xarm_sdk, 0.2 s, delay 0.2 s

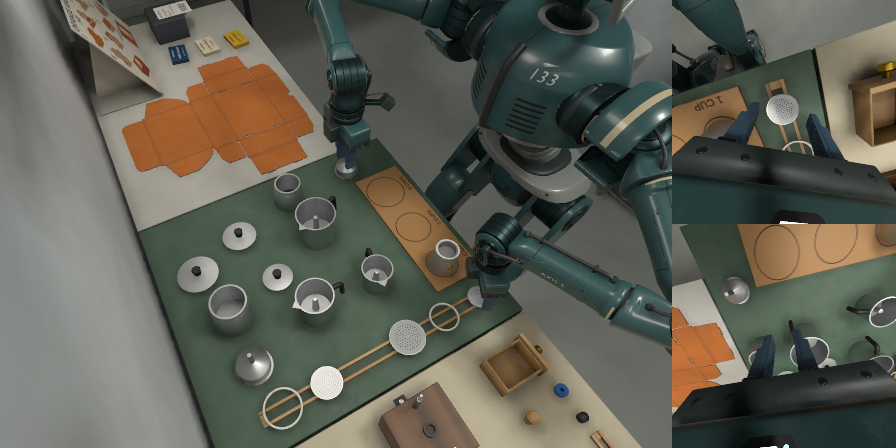R 399 -131 964, 0 0 -100, 0 100 0, 26. L 268 229 830, -13 7 -99, 51 86 -1, 66. Base. Camera 750 447 1674, -28 -50 -82, -87 49 0
right.set_servo_cartesian([398.8, -131.0, 964.2, -179.8, -0.1, -179.9])
right.set_gripper_position(204)
left.set_servo_cartesian([268.3, 229.5, 830.1, -179.6, -8.5, 149.3])
left.set_gripper_position(509)
base.move(0.0, 0.0, 0.0)

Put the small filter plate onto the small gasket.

right.set_servo_cartesian([398.8, -131.0, 964.1, -179.7, 0.0, -179.9])
left.set_servo_cartesian([268.8, 228.8, 826.0, -179.8, -8.4, 149.2])
base.move(0.0, 0.1, 0.0)
